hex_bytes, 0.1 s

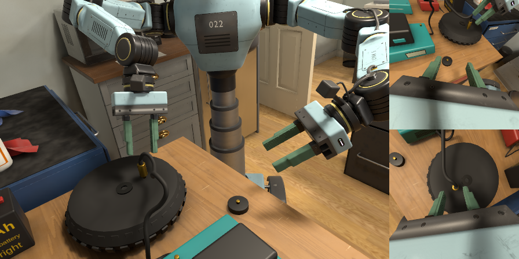R -153 339 511, -5 88 -47, -90 -25 -37, 42. L 118 341 452, -88 48 -5, -6 -1 100, 60. Camera 1356, -6 51 86, 99 11 0

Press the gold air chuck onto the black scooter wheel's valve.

7D37DF6FF8008008009E0800800800800800800752
